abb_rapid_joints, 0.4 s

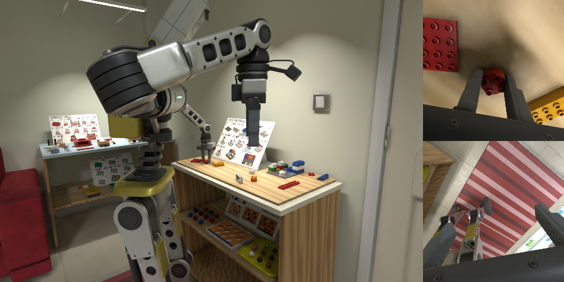R joints 104 75 -81 117 -76 109 -136, 349 -331 350, 0 0 -100, 0 -100 0, 110. L joints 84 111 -128 83 99 -48 39, 126 635 31, 0 0 -100, 95 -32 0, 30. Torso joints 481. Base. Camera 315 -889 442, -10 98 -18, 100 10 -2
T_ROB_R: MoveAbsJ [104.4,75.4,-80.9,116.8,-75.8,108.7,-136.0], vmax, fine, tool0;
T_ROB_R: g_MoveTo 110.0;
T_ROB_L: MoveAbsJ [84.2,111.4,-127.9,83.4,99.4,-47.5,39.1], vmax, fine, tool0;
T_ROB_L: g_MoveTo 30.4;
Set_torso [481.4];
Set_base [0.0,0.0,0.0];

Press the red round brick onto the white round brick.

T_ROB_L: MoveAbsJ [81.2,113.6,-119.9,87.9,96.3,-52.4,44.4], vmax, fine, tool0;
T_ROB_L: g_MoveTo 0.3;
Set_base [0.2,0.0,0.0];
